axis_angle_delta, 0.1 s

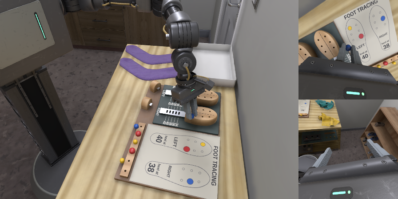R 214 -590 1176, 80 13 -58, 39 -85 34, 110. L 666 273 939, 31 -7 -95, -20 -98 0, 17. Base. Camera 929 -227 1558, -49 52 -70, 75 66 -3

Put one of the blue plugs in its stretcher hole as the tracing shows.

right position: 0.0 0.0 0.0
left position: 1.3 4.9 -1.2; rotation: -0.01 -0.17 0.98 4.1; gripper: 0.0
base: 0.0 0.0 0.0
